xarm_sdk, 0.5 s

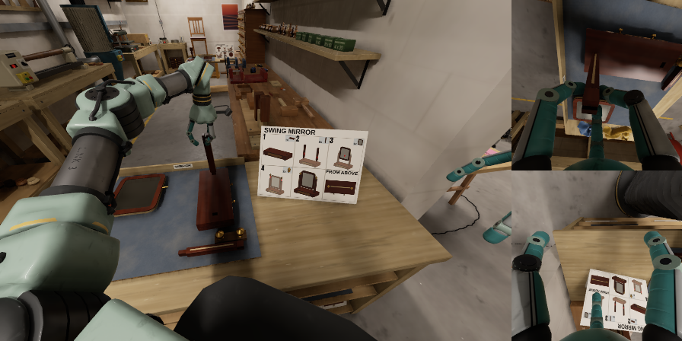R 440 -294 354, 0 0 -100, 0 100 0, 142, tips 0 -82 147, 71 41 147, -71 41 147. L 599 431 238, -5 9 -99, -34 -94 -7, 28, tips 0 9 145, 19 -15 146, -29 -17 147. Base. Head 21 40. Camera 106 31 603, 71 28 -65, 36 -93 0
right.set_servo_cartesian([439.6, -293.9, 354.3, -179.9, 0.0, 179.9])
right.set_gripper_position(850)
right.move_thumb(0.0, -81.8, 146.7)
right.move_index(70.7, 40.8, 146.7)
right.move_middle(-70.8, 40.7, 146.7)
left.set_servo_cartesian([598.5, 431.3, 238.2, -176.0, 4.5, -19.7])
left.set_gripper_position(170)
left.move_thumb(0.0, 8.7, 145.4)
left.move_index(19.1, -15.0, 145.6)
left.move_middle(-29.4, -16.5, 147.2)
base.move(0.0, 0.0, 0.0)
head.move(21.2, 40.1)

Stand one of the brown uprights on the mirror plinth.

right.set_servo_cartesian([439.5, -293.9, 354.3, -179.9, 0.0, 179.9])
right.move_index(70.7, 40.7, 146.8)
left.set_servo_cartesian([598.6, 431.7, 225.3, -175.9, 4.4, -19.8])
left.set_gripper_position(78)
left.move_thumb(0.0, 1.2, 141.7)
left.move_index(8.3, -3.4, 139.7)
left.move_middle(-29.5, -16.8, 147.0)
